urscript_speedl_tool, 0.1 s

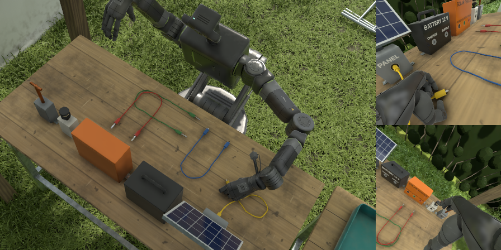R -173 1074 1042, 0 100 0, -56 0 -83, 96, tips 15 -12 123, 21 106 124, 4 106 125, -13 107 122, -28 104 102. L 261 1530 618, -17 93 34, 90 0 44, 15, tips 17 -26 106, 17 -68 108, 6 -43 74, -10 -40 65, -21 -39 59. Base. Camera 1527, 5 86 51, 100 -6 0

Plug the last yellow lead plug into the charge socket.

speedl(in_tool([0.000, 0.000, 0.000, 0.00, 0.00, 0.00]), a=5) # right
rq_move(0) # right
set_thumb([0.000, 0.000, 0.000]) # right
set_index([0.000, 0.000, 0.000]) # right
set_middle([0.000, 0.000, 0.000]) # right
set_ring([0.000, 0.000, 0.000]) # right
set_little([0.000, 0.000, 0.000]) # right
speedl(in_tool([0.006, 0.003, -0.003, 0.00, 0.00, 0.00]), a=5) # left
rq_move(216) # left
set_thumb([0.001, -0.012, -0.001]) # left
set_index([-0.001, 0.020, 0.001]) # left
set_middle([0.000, 0.000, 0.000]) # left
set_ring([0.000, 0.000, 0.000]) # left
set_little([0.000, 0.000, 0.000]) # left
set_base([0.000, 0.000, 0.00])
